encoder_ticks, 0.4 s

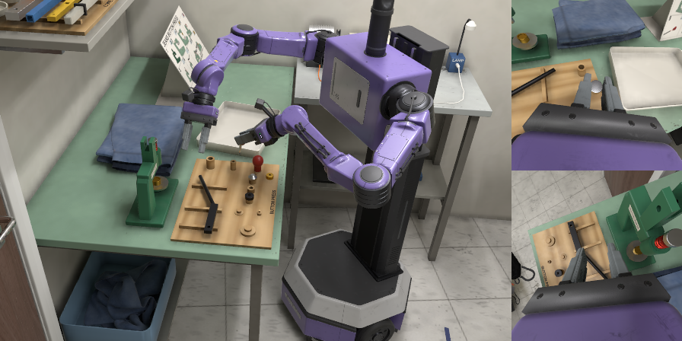R joints 98 23 88 77 76 65 -13, 649 16 190, 39 46 -80, 77 -64 1, 40. L joints 70 37 97 126 19 60 30, 460 -72 127, 52 -65 -55, -80 -60 -4, 22. Torso joints 686. Base. Camera 1045 1251 1027, -35 -74 -58, -91 42 3
3160,2307,3049,2920,2907,2789,1898,40,2844,2467,3153,3478,2262,2728,2385,22,686,0,0,2048

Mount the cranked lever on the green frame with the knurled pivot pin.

3086,2209,3028,2881,2912,2740,1857,40,2781,2494,3122,3598,2012,2767,2469,0,686,0,0,2048
